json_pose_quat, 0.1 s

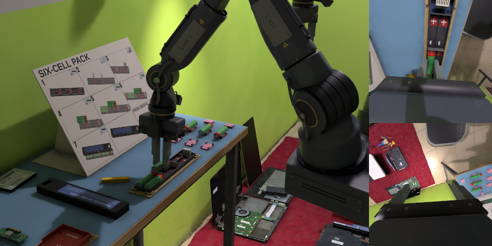R 393 -210 245, 0 0 -100, 0 100 0, 110. L 417 363 37, -2 7 -100, -96 -27 0, 17. Base. Camera -486 1208 637, 65 -67 -37, -72 -70 0
{"right": {"position": [0.393, -0.210, 0.245], "rotation": [0.001, 0.000, -1.000, 0.000], "gripper": 0.110}, "left": {"position": [0.417, 0.363, 0.037], "rotation": [0.022, -0.795, 0.605, 0.030], "gripper": 0.017}, "base": [0.000, 0.000, 0.000]}

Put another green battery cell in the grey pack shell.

{"left": {"position": [0.418, 0.364, 0.033], "gripper": 0.000}}
